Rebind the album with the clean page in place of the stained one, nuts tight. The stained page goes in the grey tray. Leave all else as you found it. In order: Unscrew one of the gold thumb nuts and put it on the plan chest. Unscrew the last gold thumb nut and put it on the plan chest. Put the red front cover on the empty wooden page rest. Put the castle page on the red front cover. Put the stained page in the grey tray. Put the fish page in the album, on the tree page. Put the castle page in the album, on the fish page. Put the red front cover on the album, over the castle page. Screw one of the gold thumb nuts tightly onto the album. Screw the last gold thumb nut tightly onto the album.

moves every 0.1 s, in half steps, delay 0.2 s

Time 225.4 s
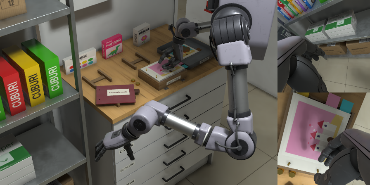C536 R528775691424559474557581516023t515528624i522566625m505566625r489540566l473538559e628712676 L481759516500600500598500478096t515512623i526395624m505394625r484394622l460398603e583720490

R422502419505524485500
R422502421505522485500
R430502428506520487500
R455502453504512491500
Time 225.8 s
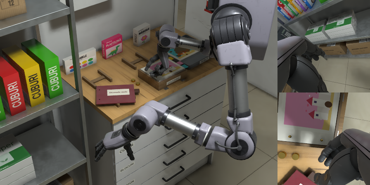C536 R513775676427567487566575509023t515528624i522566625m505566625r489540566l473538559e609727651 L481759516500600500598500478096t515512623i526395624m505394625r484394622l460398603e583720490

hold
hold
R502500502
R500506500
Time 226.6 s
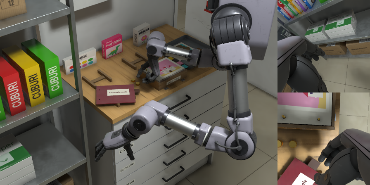C536 R506784668430571494571571506023t515528624i522566625m505566625r489540566l473538559e594729634 L481759516500600500598500478096t515512623i526395624m505394625r484394622l460398603e583720490

R484552501
R479540498
R473520497
R473504497500502500500t500502500i500498500m500499500
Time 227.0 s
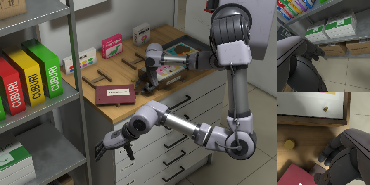C536 R502796668429571494570571506023t515528624i522566625m505566625r489540566l473538559e590729634 L481759516500600500598500478096t515512623i526395624m505394625r484394622l460398603e583720490

R484496499499502506500i500499500
R498490500500500512500t501512497i500494498m500496499r500500499l500500499
R508490501501500514500t502525491i499487496m500489496r500500497l500500497
R506492501499500516500t504536482i498481493m500483492
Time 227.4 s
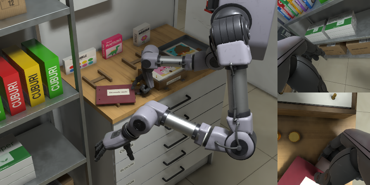C536 R499796668427568494568574505017t515532624i522564625m505564624r489540566l473538559e588729634 L481759516500600500598500478096t515512623i526395624m505394625r484394622l460398603e583720490

R506494501498500523500t503527486i499485494m500486493r500500497l500500498
R506494501499500527500t503518492i499488496m500489496r500500497l500500498
R508494499500498531500t502510496i499492497m500493497l500500498
R504492501500498533500t502507497i500494498m500496499r500500497l500500498
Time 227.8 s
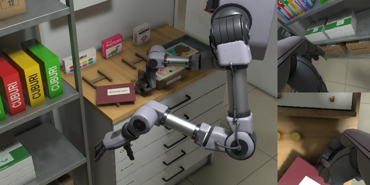C536 R500794668418557494557582505000t515544620i521558623m505558622r489540562l473538556e594729634 L481759516500600500598500478096t515512623i526395624m505394625r484394622l460398603e583720490

R504494501500498533500t501503499i500498500m500499500l500501498
R504496499502498532500t501507497i500496499m500498499r500501497l500501498
R504496499502498532500t503522488i499489495m500490495
R502496500502498530500t506536476i498480490m500482490r500501499l500501499
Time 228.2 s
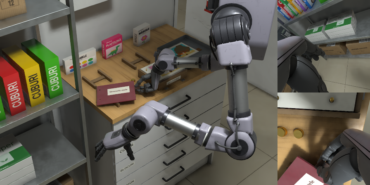C536 R500792668406534493533594506001t516541621i521557624m505558623r488540558l473539553e607729635 L481759516500600500598500478096t515512623i526395624m505394625r484394622l460398603e583720490

R502496502501500518500t506536476r500501499l500501499
Rt506537476i498479490m500482491l500501499
Ri498478490r500501499l500501499
Rt507537475i498478489m500482490r500501499
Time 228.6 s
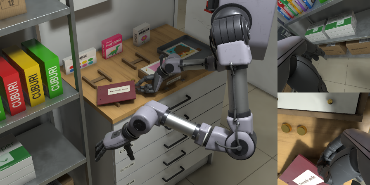C536 R500790668402520493520598507000t516544621i521556623m505556622r488542557l472540552e611728635 L481759516500600500598500478096t515512623i526395624m505394625r484394622l460398603e583720490

R498500500498500502500i498477489
R498500498499498508500
R500500500499498514500
R502500500499500516500
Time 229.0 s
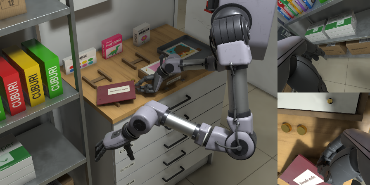C536 R500790668402518492517598507000t516543621i521556624m505555623r488543556l472540551e611728635 L481759516500600500598500478096t515512623i526395624m505394625r484394622l460398603e583720490

R500496500499500514500
R500488500499500508500
R500476502499500504500
R500454500
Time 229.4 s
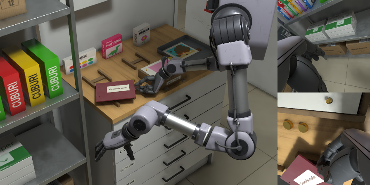C536 R500789668401508492508600506000t516543621i521556624m505555623r488543556l472540551e613727636 L481759516500600500598500478096t515512623i526395624m505394625r484394622l460398603e583720490

R500432500
R500420500
R500424500
R498454500
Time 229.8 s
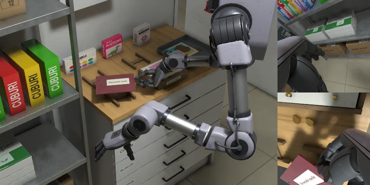C536 R500776668401508492508600505000t516543621i521556624m505555623r488543556l472540551e618726636 L481759516500600500598500478096t515512623i526395624m505394625r484394622l460398603e583720490

R500484500
hold
hold
R527502536500490500500
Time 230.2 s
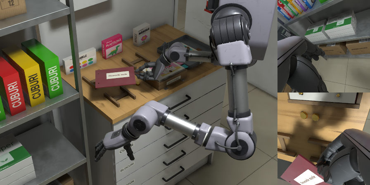C536 R500770668401508492507600505000t516543621i521556624m505555623r488543556l472540551e619726636 L481759516500600500598500478096t515512623i526395624m505394625r484394622l460398603e583720490

R556504571500480500500
R572504590502476500500
R568504583502476500500
R568506581500476500500
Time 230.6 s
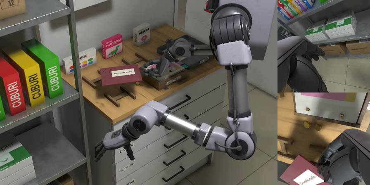C536 R510771680402508481507600507000t516543621i521556624m505555623r488543556l472540551e629719658 L481759516500600500598500478096t515512623i526395624m505394625r484394622l460398603e583720490

R568506583500476498500i498477487m500483490l500500499
R564504580500478498500
R559504575500480498500
R558504573500480498500
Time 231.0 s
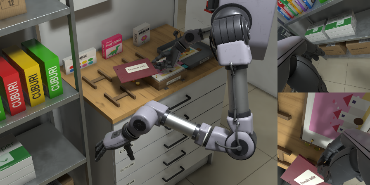C536 R525772697407509464507599509000t516543621i521555624m505555623r488543556l472540551e635699688 L481759516500600500598500478096t515512623i526395624m505394625r484394622l460398603e583720490

R561502574500478498500
R561502576500478500500
R561502576500478500500
R562506580500476500500
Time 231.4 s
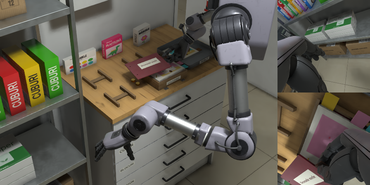C536 R538773712414511451507599510000t516543621i521555624m505555623r488543556l472540550e630684704 L481759516500600500598500478096t515512623i526395624m505394625r484394622l460398603e583720490

R559512579500476500500
R547526554498482500500
R522540522
R504538501
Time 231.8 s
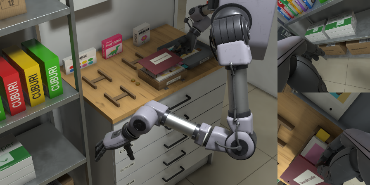C536 R550775727422511439505599512000t516543621i521555624m505555623r488543556l472540550e624686705 L481759516500600500598500478096t515512623i526395624m505394625r484394622l460398603e583720490

R499520496
hold
hold
hold
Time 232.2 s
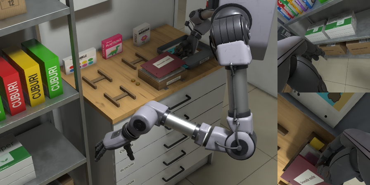C536 R552780728423511437505599511000t516543621i521555624m505555623r488543556l472540550e618694702 L481759516500600500598500478096t515512623i526395624m505394625r484394622l460398603e583720490

R498506500500500498500
R496510501498498498500
R496512499
R498510500
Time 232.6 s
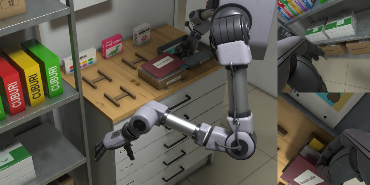C536 R551781728423512437506599511000t516543621i521555624m505555623r488543556l472540550e618694702 L481759516500600500598500478096t515512623i526395624m505394625r484394622l460398603e583720490

R500508500
R498504502
R500502502
R504502499
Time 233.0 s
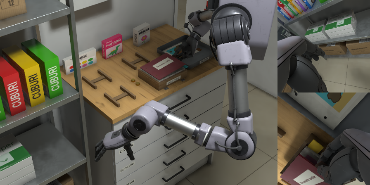C536 R551783728424511436506599510000t516543621i521555624m505555623r488543556l472540550e614697701 L481759516500600500598500478096t515512623i526395624m505394625r484394622l460398603e583720490

R504502497
R501502496
R497500496
R496502499
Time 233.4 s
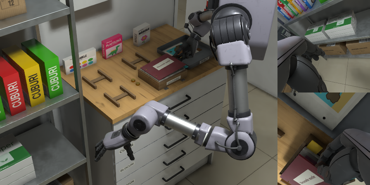C536 R551784728424511436506599510000t516543621i521555624m505555623r488543556l472540550e614697700 L481759516500600500598500478096t515512623i526395624m505394625r484394622l460398603e583720490

R496502501
R498502502i498477487m500484491
hold
hold
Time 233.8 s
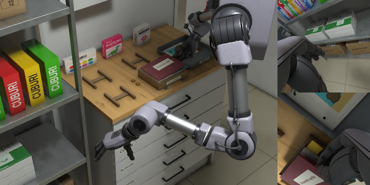C536 R551784728424511436506599510000t516543621i521555624m505555623r488543556l472540550e613698700 L481759516500600500598500478096t515512623i526395624m505394625r484394622l460398603e583720490

hold
R500498500502502498500
R502496498503502495500t505529484i499482491m500487494
Rt502511495i500494497m500496498
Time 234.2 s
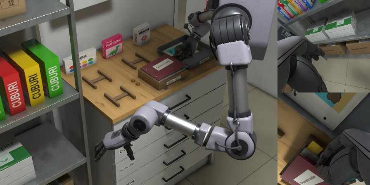C536 R551784728423512437507599511000t516543621i521555624m505555623r488543556l472540550e614698700 L481759516500600500598500478096t515512623i526395624m505394625r484394622l460398603e583720490

Rt500499500i500501500m500501500
R498500500
R498500500502500498500
R500500500510500486500t499497502i500504501m500504502r500497510l501497509
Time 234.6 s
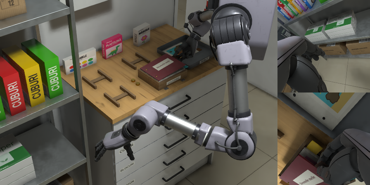C536 R551784728423514437508599512001t516541622i521557624m505557623r488543556l472540550e616696701 L481759516500600500598500478096t515512623i526395624m505394625r484394622l460398603e583720490

R500498498516500477500t500501501i500501501m500501501r500497509l501497508
R497498496521502472500t501509498i500497499m500497499r500499504l500499504
R495498497523502471500t501513495i499493498m500494497r500501498l500501498
R495500495521500472500t501506498i500496499m500496499r500501499l500501499
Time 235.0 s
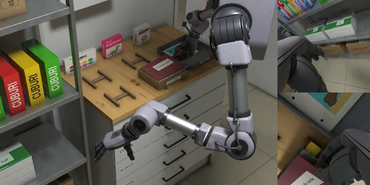C536 R551784728426528439520596520004t515540623i522559625m505559624r489540564l473537558e620693702 L481759516500600500598500478096t515512623i526395624m505394625r484394622l460398603e583720490

R495500495521500472500t500497500i500500501m500500501r500500502l500500502
R495502495521502472500t500491502i500502501m500502501r500499504l500499503
R493502493522502474500t499490502i500502500l500499503
R490504492523502471500t499488502i501505500m500506500
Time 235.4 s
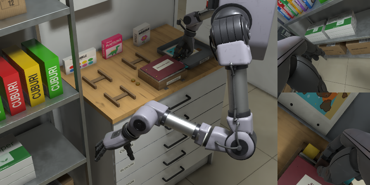C536 R551785728435553446540585535003t516541622i522559625m505559625r489541564l473538558e626690702 L481759516500600500598500478096t515512623i526395624m505394625r484394622l460398603e583720490

R491504496521502472500t500496501i500502500m500502500
R491504496518502476500t500496500i500504500m500504500
R493504495516500479500t500499500m500501500
R493504493515500481500t500496500i501505499m500504500
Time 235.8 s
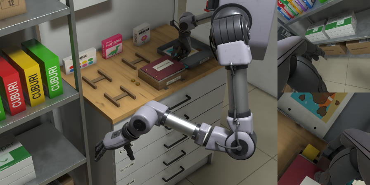C536 R549787727449575458557566548018t515531624i522564626m505563625r489540566l473537560e625698696 L481759516500600500598500478096t515512623i526395624m505394625r484394622l460398603e583720490

R493504493512500486500t500498500i500502499m500501500
R493504495510500488500t500496500i500505500m500504500
R495506495510502488500t500494500i501507500m500507500
R495504495506502491500m500509501
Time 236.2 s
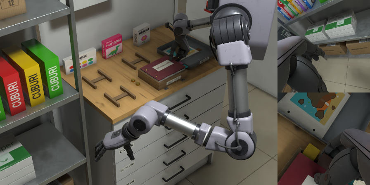C536 R548788726458584466565554554025t515527624i522569625m505565625r489540566l473537560e621705690 L481759516500600500598500478096t515512623i526395624m505394625r484394622l460398603e583720490

R498504498501500496500i500504500m500509502
Ri500499500m500509502
Ri500497501m500510503
Ri500496500m500500501
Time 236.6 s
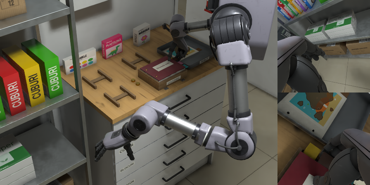C536 R548788726462587468567550555037t515522624i523576625m505573625r489540566l473537560e618708688 L481759516500600500598500478096t515512623i526395624m505394625r484394622l460398603e583720490

Rm500497500
R507500505i500497500m500496499
R521500516i500497500
R529496523495500507500
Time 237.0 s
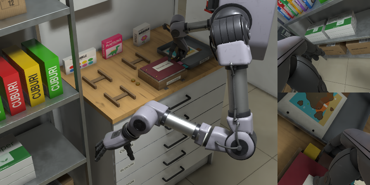C536 R548788726461587468567550555036t515522624i523573625m505573626r489540566l473537560e619708688 L481759516500600500598500478096t515512623i526395624m505394625r484394622l460398603e583720490

R527490524487500517500i500499500
R522484518482500522500i500501500
R517480513478500526500
R514480508477500529500
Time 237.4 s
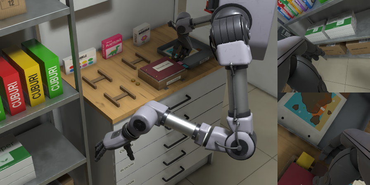C536 R554786730453579461561561550035t515522624i523571625m505572625r489540566l473537560e625696697 L481759516500600500598500478096t515512623i526395624m505394625r484394622l460398603e583720490

R512480510475500529500
R512480510475498529500
R512480512477500529500
R512478510478500526500
